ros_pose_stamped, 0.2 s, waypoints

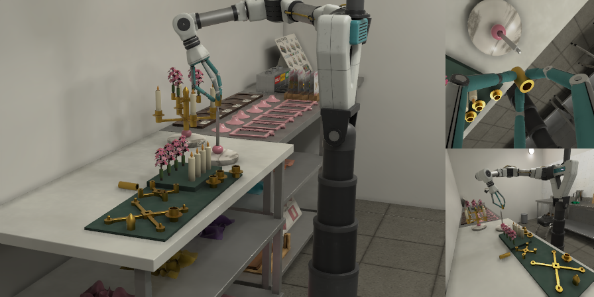R 523 -245 247, -39 -13 -91, -89 -21 41, 18, tips 0 -12 198, 15 8 199, -15 9 199. Base. Camera -474 2030 728, 38 -89 -26, -92 -39 0
pose: {position: {x: 0.5225, y: -0.2449, z: 0.2468}, orientation: {x: 0.770, y: -0.603, z: -0.117, w: 0.174}}
gripper: {position: 0.0178}
thumb: {thumb_x: 0.0000, thumb_y: -0.0119, thumb_z: 0.1985}
index: {index_x: 0.0145, index_y: 0.0079, index_z: 0.1988}
middle: {middle_x: -0.0153, middle_y: 0.0087, middle_z: 0.1986}
base: {forward: 0.0000, left: 0.0000, turn_left: 0.000}

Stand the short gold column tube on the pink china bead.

pose: {position: {x: 0.5363, y: -0.2718, z: 0.2491}, orientation: {x: 0.768, y: -0.592, z: -0.142, w: 0.198}}
gripper: {position: 0.0025}
thumb: {thumb_x: 0.0000, thumb_y: -0.0114, thumb_z: 0.1986}
index: {index_x: -0.0015, index_y: 0.0057, index_z: 0.1938}
middle: {middle_x: 0.0006, middle_y: 0.0060, middle_z: 0.1936}
base: {forward: 0.0001, left: 0.0000, turn_left: 0.000}
